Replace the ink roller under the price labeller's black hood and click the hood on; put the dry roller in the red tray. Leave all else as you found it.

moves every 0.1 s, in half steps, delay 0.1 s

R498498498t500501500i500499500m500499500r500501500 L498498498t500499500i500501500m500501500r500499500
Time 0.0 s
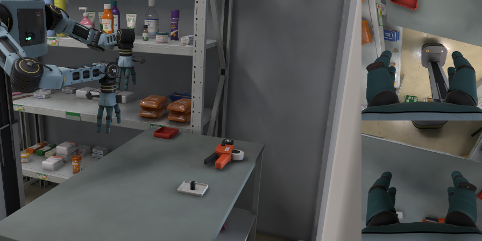C517 R432615612500600500516500599112t519434631i519566631m481566631r481434631e374558561 L439589688500600500484500401111t519566631i519434631m481434631r481566631e394546749

R505492505499498496500t500505500i500495500m500495500r500505500 L504496497500494500500t500488500i500512500m500512500r500488500
R519480517498494488500 L515490495500484500500t500488500i500512500m500512500r500488500
R541460535498488476500t500504500i500496500m500496500r500504500 L535482491498466500500t500489500i500511500m500511500r500489500
R563440553497480462500t500504500i500496500m500496500r500504500 L555472488496448499500t500489500i500511500m500511500r500489500
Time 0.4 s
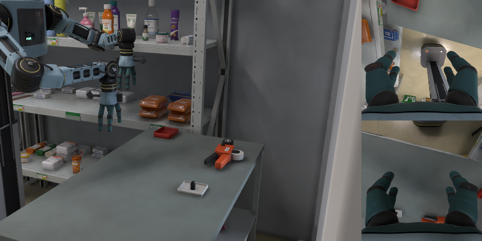C517 R434613613503600499514500599106t519439631i519561631m481561631r481439631e375558562 L440589688500600500488500401095t519555631i519444631m481444631r481556631e394546749

R582422568497474452500t500504500i500496500m500496500r500504500 L572464484496432499500t500489500i500511500m500511500r500489500
R594410578498470443500t500504500i500496500m500496500r500504500 L585458484493420497500t500489500i500511500m500511500r500489500e542482453
R601404585501470439500t500504500i500496500m500496500r500504500 L593454485493414497500t500491500i500511500m500511500r500489500e546472451
R606400586502468436500t500504500i500496500m500496500r500504500 L597452488491410496500t500496500i500504500m500504500r500496500
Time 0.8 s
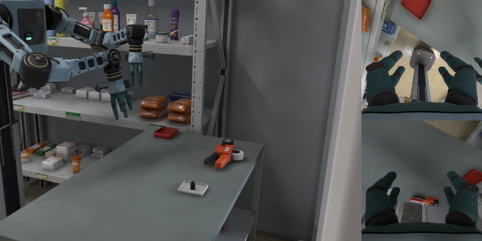C517 R449600625532595500499500600095t519444631i519556632m481556632r481444632e381553567 L454582686500600497530497405067t519541631i519457631m481457631r481543631e401544741

R606398586506468436500t500504500i500496500m500496500r500504500 L600450491491408494500t500497500i500504500m500504500r500496500
R608398586508468435500t500504500i500496500m500496500r500504500 L603450495490408490500t500496499i500505499m500505499r500495499
R608400586512468435500t500504500i500496500m500496500r500504500 L604450499492408487500t500487498i500519497m500519497r500481497
R608400586514466434500t500504500i500496500m500496500r500504500 L604452503491408485500t500494499i500508499m500508499r500492499
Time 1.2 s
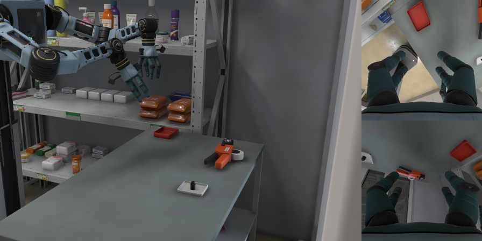C517 R465586637557582510484500599087t519449631i519552632m481552632r481448632e385550572 L468576685505600493567492426058t519537631i519462631m481462631r481538631e406541735

R608400586516466436500t500504500i500496500m500496500r500504500 L605452509491408483500t500503500i500497500m500497500r500503500
R609400583519466437500t500504500i500496500m500496500r500504500 L608452510492408481500
R605404580521468439500t500504500i500496500m500496500r500504500 L604454513494412481500i500493501m500493501r500507501
R600408575524470443500t500504500i500496500m500496500r500504500 L596456513497420482500
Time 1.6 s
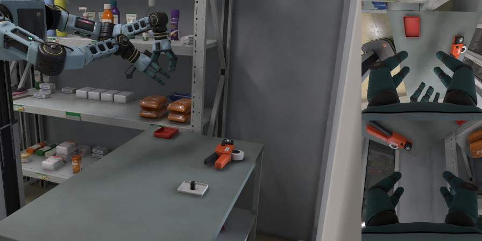C517 R483570651577558528466500594078t519454631i519548631m481548631r481452631e389546578 L486569686516599494593483468055t519536631i519465631m481465631r481536631e411535726

R583422562521474451500t500504500i500496500m500496500r500504500 L579462512499432484500
R562440547517480462500t500504500i500496500m500496500r500504500 L559470509501448486500
R538458529512488475500t500504500i500496500m500496500r500504500 L536480506502466489500
R519478515508494486500t500504500i500496500m500496500r500504500 L517488503
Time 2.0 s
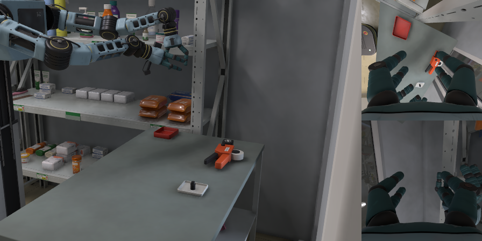C517 R498558662584533544453500588068t519459631i519543631m481543631r481457631e392542589 L499563688524597501597476505058t519537631i519463631m481463631r481538631e415526715

Rt500505500i500496500m500496500r500504500
Rt500505500i500496500m500496500r500504500
Rt500505500i500496500m500496500r500504500
Rt500505500i500496500m500496500r500504500
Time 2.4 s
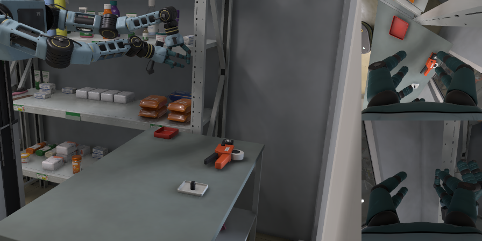C517 R499556663584530546452500588059t519464631i519539631m481539631r481461631e392541590 L501563688526597502596474508058t519537631i519463631m481463631r481538631e415525714

Rt500505500i500495500m500495500r500505500
Rt500505500i500495500m500495500r500505500
Rt500505500i500495500m500495500r500505500
R493496497t500505500i500495500m500495500r500505500 L491496498
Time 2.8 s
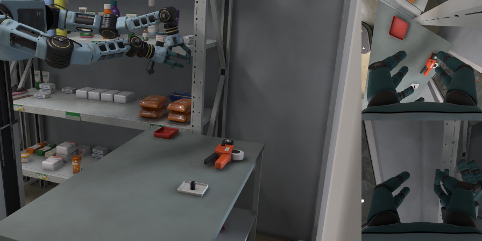C517 R499556663584530546452500588047t519471631i519534632m481534632r481466631e392541590 L501563688526597502596474507058t519537631i519463631m481463631r481538631e415525714

R491496498t500506500i500495500m500495500r500505500
Rt500506500i500494500m500494500r500506500
R493498497t500506500i500494500m500494500r500506500
Rt500506500i500494500m500494500r500506500
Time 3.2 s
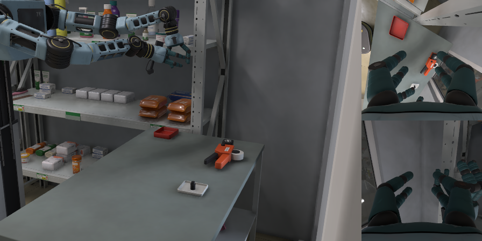C517 R498556663584530546452500588035t519477631i519528632m481528632r481472632e392542590 L500562688526597502596474507058t519537631i519463631m481463631r481538631e415525714

Rt500506500i500494500m500494500r500506500
Rt500506500i500494500m500494500r500506500
Rt500506500i500494500m500494500r500506500
Rt500506500i500494500m500494500r500506500 B502502498
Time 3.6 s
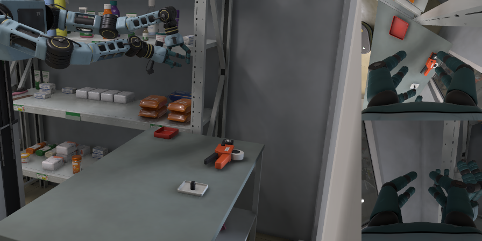C517 R498556663584530546452500588021t519485631i519521632m481521632r481478632e392542589 L500562688526597502596474507058t519537631i519463631m481463631r481538631e415525714

Rt500506500i500494500m500494500r500506500 B508508489
Rt500506500i500494500m500494500r500506500 B517518476
Rt500506500i500494500m500494500r500506500 B527527463
Rt500505500i500494500m500494500r500506500 B535535453
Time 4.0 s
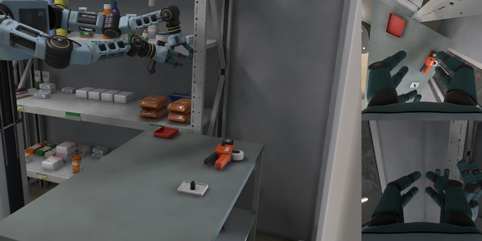C517 R503555658586529542456500590007t519492631i519515632m481515632r481485632e394542590 L505561683526596501596474503058t519537631i519463631m481463631r481538631e421525714

Ri500494500m500494500r500506500 B542540445
Ri500494500m500494500r500506500 B546544440
Ri500494499m500494499r500506499 B547545438
Rt500507496i500488495m500489495r500511495 B545544439
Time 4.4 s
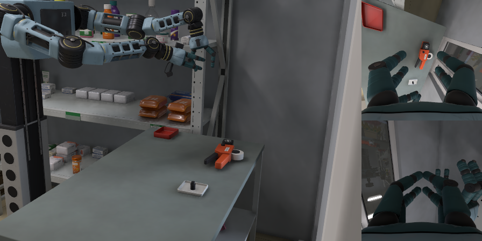C517 R524557643591530527471500596000t519495632i519509632m481508632r481492632e403541592 L531563667526597496596474488058t519537631i519463631m481463631r481538631e448525710

Rt500511494i500483491m500485492r500515492 B542541444
Rt500505497i500492496m500494497r500506497 B537536451
Rt500502498i500495497m500497498r500503498 B529529461
Rt500502499i500496498 B519520473
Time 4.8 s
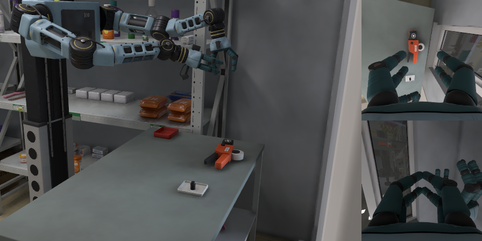C517 R540557624595530513487500599000t519496631i519508631m481506631r481494631e412542593 L550563647525597493593474473058t519537631i519463631m481463631r481538631e477525702

B509510487
hold
hold
Ri500496498r500503499
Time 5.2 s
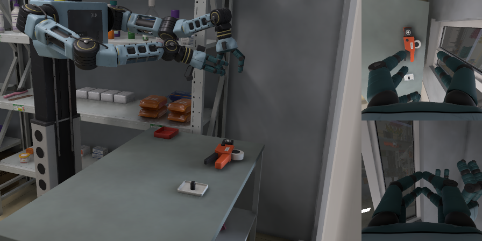C517 R542556619595530509490500600000t519495631i519508631m481506630r481494630e415542592 L553562642525597492592474469058t519537631i519463631m481463631r481538631e486525700

Rm500497499
hold
Rt500502499
L496498501
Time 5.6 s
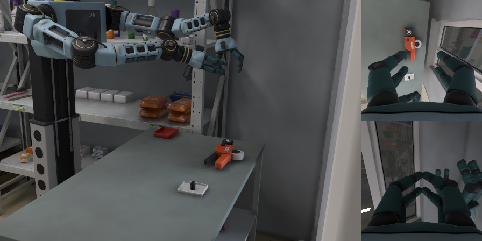C517 R542556620595530509490500600000t519495631i519508631m481507631r481493631e415542593 L553563642524597492592474469058t519537631i519463631m481463631r481538631e485525699

hold
Ri500496498
hold
hold
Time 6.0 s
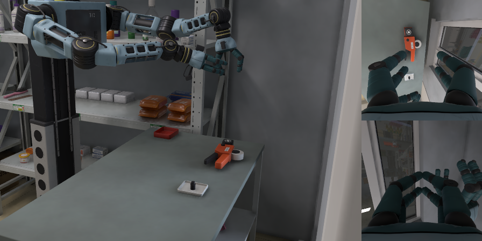C517 R542556620595529509490500600000t519495631i519508631m481507631r481493631e415542593 L553562642525597492592474469058t519537631i519463631m481463631r481538631e485525699

hold
R497502499 L496502501
R494508499e502508503 L494508502e498506494
R493518500e502518503 L494518502e498518494
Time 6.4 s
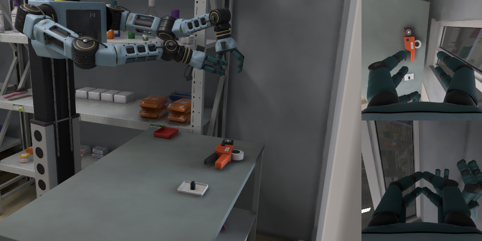C517 R542557620595530509490500600000t519495631i519508631m481507631r481493631e415542593 L553563642525597492592474469058t519537631i519463631m481463631r481538631e485525699

R493530500e502530503 L494530502e497530492
R496540501e502538503 L496540501e497538492
R497552499e503546505 L496552501e498546494
R497560499e503552505 L496560501e498552494
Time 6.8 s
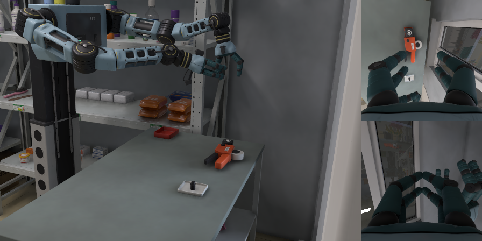C517 R542562620595530509490500600000t519495631i519508631m481507631r481493631e415546593 L553568642525597492592474469058t519537631i519463631m481463631r481538631e485529699

R496562501e502554503 L496560501e498554494
R496558501m500496498e502554503 L496558501e498554494
R496554501i500497498r500504498e502554503 L496554501e498552494
R496552501e502554503 L496552501e498552494
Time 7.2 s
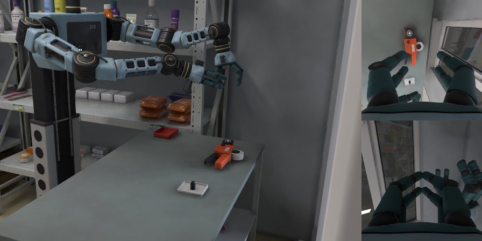C517 R542571620595530509490500600000t519495631i519508631m481506630r481493631e415555594 L553577642525597492592474469058t519537631i519463631m481463631r481538631e485538699

R496554501t500501499e502554503 L496554501e497554492
R496556501e502554503 L494556502e497556492
R496554501e502554503 L494556502e497554492
R494554499e501552502 L496552501e498552494
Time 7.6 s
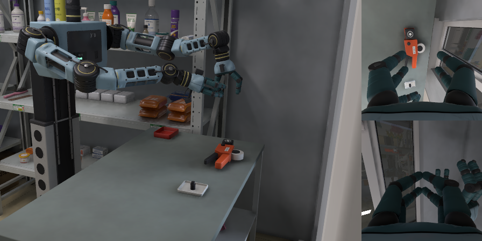C517 R542580620595530509490500600000t519495630i519508630m481506630r481494630e415563594 L553586642525597492592474469058t519537631i519463631m481463631r481538631e485547699

R494552499t500502499e503552501 L496550501e498550494
R494554499r500503499e503554501 L496552501e498552494
R496556501i500496499m500497499e502556503 L496558501e498556494
R496556501e502556503 L496556501e498554494
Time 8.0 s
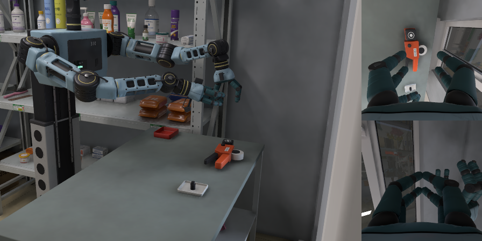C517 R542589620595530509490500600000t519495630i519508630m481506630r481493630e415572593 L553595642525597492592474469058t519537631i519463631m481463631r481538631e485556699

R497554499e502554503 L496554501e497554492
R497554499e502554503 L496554501e498554494
R496556501e502554503 L496556501e498556494
R496554501e502554503 L496554501e498554494
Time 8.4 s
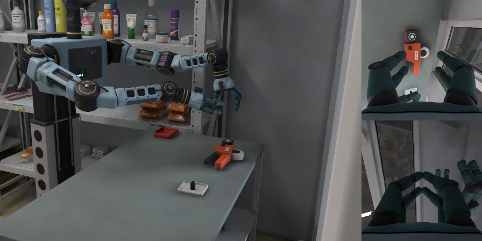C517 R542598620595530509490500600000t519495630i519508631m481507630r481493630e415581594 L553604642525597492592474469058t519537631i519463631m481463631r481538631e485565699

R496554501e502554503 L496554501e498552494
R496554501e502552503 L496554501e498552494
R496550501e503550501 L496550501e498550494
R496554501e503552501 L496554501e498552494
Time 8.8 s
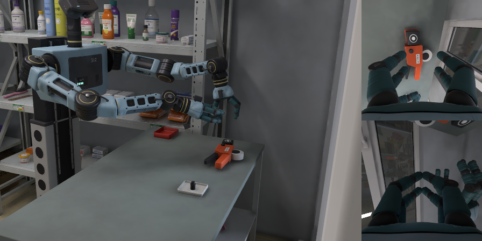C517 R542607620595530509490500600000t519495630i519508631m481507630r481493630e415590594 L553613642525597492592474469058t519537631i519463631m481463631r481538631e485573699

R497554499e503554501 L496554501e498554494
R497558499e502558503 L496558501e498558494
R497558499e502558503 L496558501e498558494
R496554501e501556502 L496554501e498556494
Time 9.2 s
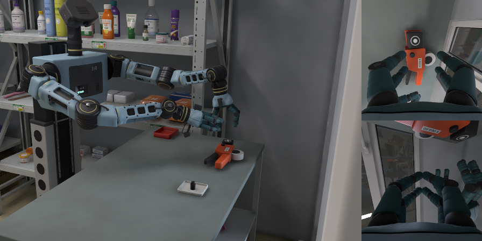C517 R542616620595530509490500600000t519495630i519508631m481507630r481493630e415599594 L553622642525597492592474469058t519537631i519463631m481463631r481538631e485582699

R496548501e503552501 L496548501e497552492
R494538499e502544499 L496538501e499542491
R496526498e503532501 L496526501e499530491
Rm500496498e503516501
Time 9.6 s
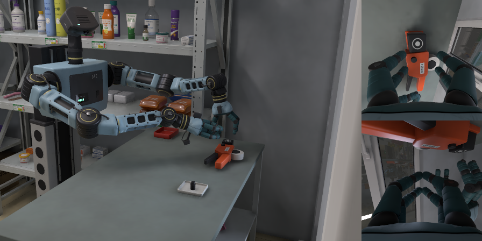C517 R542623620595530509490500600000t519495630i519508631m481507630r481493630e415608593 L553629642525597492592474469058t519537631i519463631m481463631r481538631e485591699

Rr500504498
R496500501
Rm500496499
Rr500504499
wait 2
R504500517499500503500 L502500518496500501500
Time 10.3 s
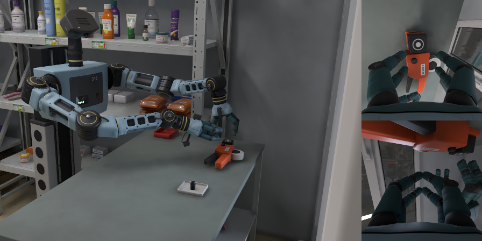C517 R542624620595530509490500600000t519495630i519508631m481506631r481493631e415610593 L553631642525597492592474469058t519537631i519463631m481463631r481538631e485593699

R512500536 L509502532494498502500
R520504552499498506500 L513514542492498503500
R520512556499498506500i500497498 L511532538492498503500
R513534542499498506500 L505550526
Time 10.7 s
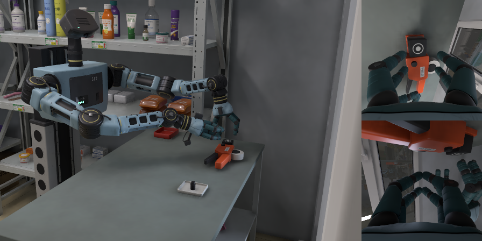C517 R544625625594531510490500599000t519495630i519508631m481506631r481493631e419608599 L555632646524597489592474471058t519537631i519463631m481463631r481538631e486595704

R505554523 L502564513
R498560508i500497499m500497498 L498558504
R496552501r500503498 L496548501
R496536501 L496530501
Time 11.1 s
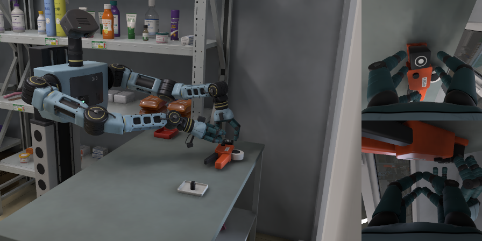C517 R546631629594533510489500599000t519495630i519508630m481506631r481494631e420608604 L556640649523596487592474472058t519537631i519463631m481463631r481538631e486599706

R496520501 L497518502
hold
R496504501
Ri500496499
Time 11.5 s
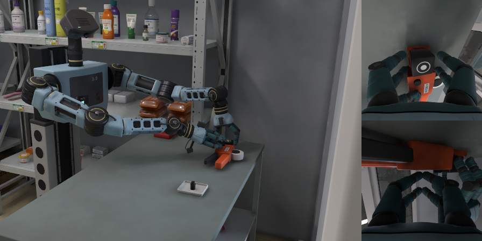C517 R546636629594533510489500599000t519495630i519509630m481507630r481493630e420610606 L556644649523596487592474472058t519537631i519463631m481463631r481538631e486601706

hold
hold
R493502500 Lt500494501i500506500m500506500r500494500
R492506498 Lt500488501i500512500m500512500r500488500
R492510498 Lt500488500i500512500m500512500r500488500
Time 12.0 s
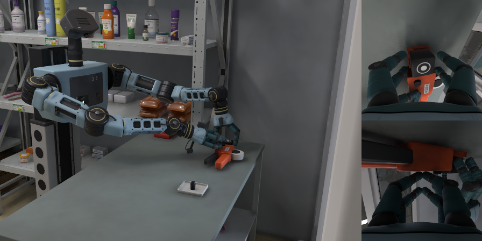C517 R546637629594533510489500599000t519495630i519508631m481507630r481493630e420610606 L556644649523596487592474472052t519534631i519465631m481465631r481535631e486601706

R493512497t500507497i500489495m500489495r500511495 Lt500496500i500508500m500508500
R494512499t500518489i500473482m500473483r500527483 L497500499t500489496i500518495m500518495r500483495
Rt500527480i500461467m500462468r500538468 Lt500477491i500536485m500536485r500466486
R495512496t500527480i500460466m500461466r500539466 Lt500468485i500547474m500547474r500454475
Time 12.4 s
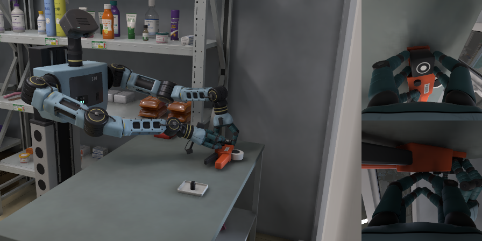C517 R546637629594532511489500599000t518497630i519507630m481505630r481495630e419610606 L555644649523596487592474472042t519529631i519470632m481470632r481529632e486601706

Rm500462467r500538467 L499498498r500456476
Rt500526482 L499494498t500470487
L499484498t500471488
Rt500527482 L499474498
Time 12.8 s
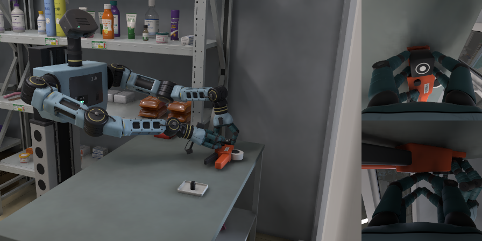C517 R546637629594532511489500599000t518498629i519507630m481504630r481495630e420610606 L555644649523596487592474472039t519526630i519471631m481471631r481527631e486601706

Ri500460467 L497466499
L497456499
L497448499
R495504496i500459466 L500452500
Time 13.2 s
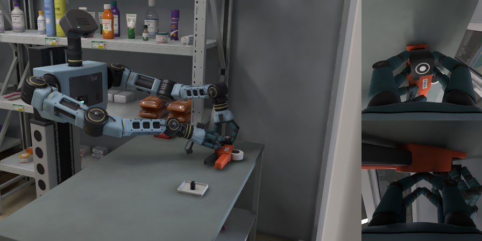C517 R545637629594532511489500599000t518498629i519507630m481504630r481495630e419611606 L555638649523596487592474472039t519526630i519471631m481471631r481527631e486598706

R495496496 L499460498
R495486496 L499474498
R496478498t500526481 L497482499
R496474498r500538467
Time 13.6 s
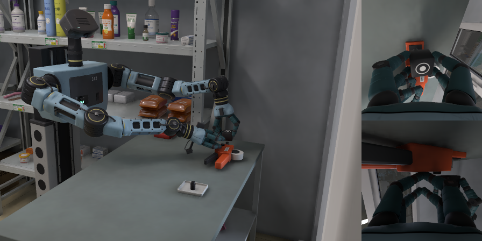C517 R545637629594533510489500599000t518498629i519507630m481504630r481495630e419611605 L556633649523596487592474472039t519526630i519471631m481471631r481527631e487596705

hold
R496488501
hold
hold
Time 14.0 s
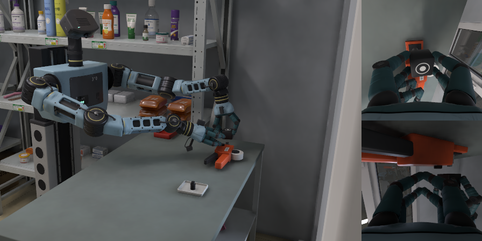C517 R545634629594533510489500599000t518498629i519507630m481505630r481495630e419610604 L556632649523596487592474472039t519526630i519471631m481471631r481527631e487595706

hold
Rt500524483i500462469m500465470r500535470
Rt500518488i500468478m500472479r500529479
Rt500512492i500476485m500479486r500521486
Rt500506496i500486492m500488493r500512493
Rt500500499i500496497m500498498r500502498
Rt500498500i500499499m500501499r500499499
R494496499i500499499m500501499r500499499 L493498500
R491484489t500494501i500504500m500505500r500495500 L478498493
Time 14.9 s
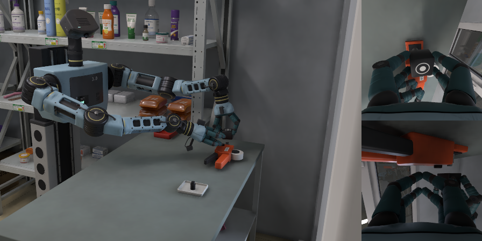C517 R546634629594533510489500599000t518495629i519508630m481507629r481493629e419609604 L556632649523596487592474472039t519526630i519471631m481471631r481527631e487595706

R483470478500502500500t500485502i500513502m500514502r500486502 L457498485499500503500
R467458454500504500500t500480501i500518501m500519502r500481502 L427498474
R450452428500506500500i500515501 L399498464501500504500
R432450404500510500500t500492500 L379498458501500504500
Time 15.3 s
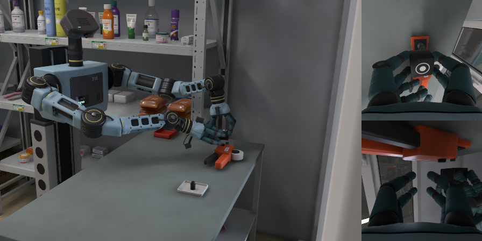C517 R543629625594534509490500600027t518478631i519521631m481521631r481479631e418610600 L549632646522597487593475472039t519526630i519471631m481471631r481527631e487598708

R420450390502512499500t500498500i500503500m500503500r500497500 L368498453500500507500
R413450380502512499500 L364500451500500507500e487542494
R411450377500512500500 L367504451500500507500e486538486
R411450377500512500500t500501500i500499500m500499500r500501500 L390526460500500507500
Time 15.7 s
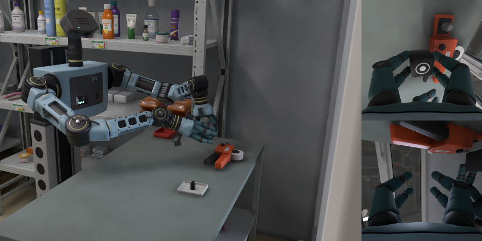C517 R531622608594533503496500600036t518474631i519526631m481526631r481474631e409612583 L529632639520597487593477472039t519526630i519471631m481471631r481527631e486604710

R412450378500512500500 L418548470t500472489i500547473m500546473
R418454387500512500500 L450568483
R427458397500512500500t500501500i500499500m500499500r500501500 L474574493
R442468419 L489566498
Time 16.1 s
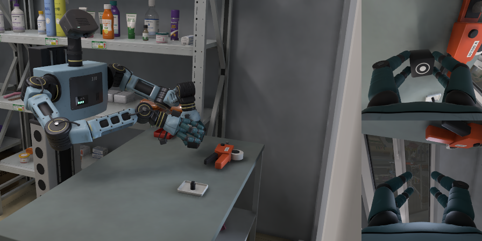C517 R517613587594534497504500600034t518475631i519525631m481525631r481475631e393610567 L517641634518598487594479472039t519526630i519471631m481471631r481527631e483611710

R456476440500506500500 L496552501
R472484466 L497532502
R485490481
hold
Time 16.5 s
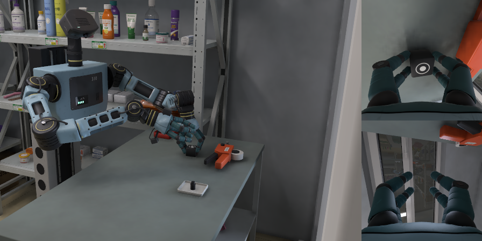C517 R512611579594534494506500600034t518475631i519525631m481525631r481475631e388608563 L516647634518598487594480472039t519526630i519471631m481471631r481527631e482614711

hold
hold
R498500501
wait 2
R499500503
R502500503
hold
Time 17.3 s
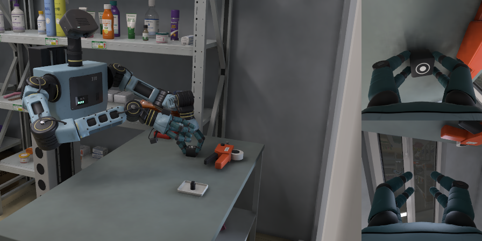C517 R511610579594534494506500600034t518475631i519525631m481525631r481475631e387608562 L516647634518598487594480472039t519527630i519471631m481472631r481527631e482614711

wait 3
Lt500485496i500527491m500526491r500476492
Lt500499500i500499500m500499500r500499500
Lt500502500i500498500m500498500r500502500
Lt500504500i500496500m500496500r500504500
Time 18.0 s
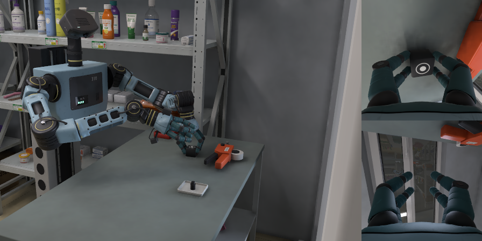C517 R512611579594534494506500600034t518475631i519525631m481525631r481475631e387608563 L516647634518598487594480472041t519527630i519470631m481470631r481528631e482614711

Lt500508500i500493500m500493500r500509500
Lt500509501i500492500m500493500r500509500
Lt500506501i500496500m500495500r500506500
Lm500498500
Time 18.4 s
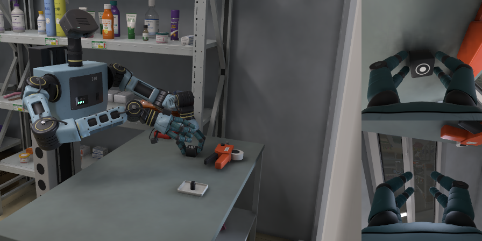C517 R512611579594534494506500600034t518475631i519525631m481525631r481475631e387608563 L516648634517598487594480472055t519535630i519464631m481464631r481535631e482614711

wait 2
L500490500
L498474501
L498452501
L498434501
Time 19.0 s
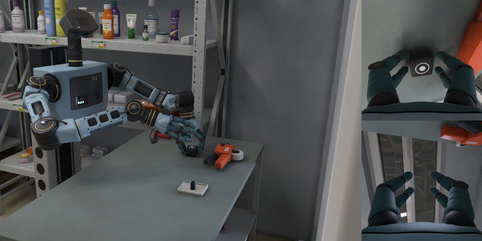C517 R512611579594534494506500600034t518475631i519525631m481525631r481475631e387608563 L516647634518598487594480472059t519538631i519462631m481462631r481537631e482614711

L498426501
L498432501e515460490
L498448501e513464494
L498468501e509474496
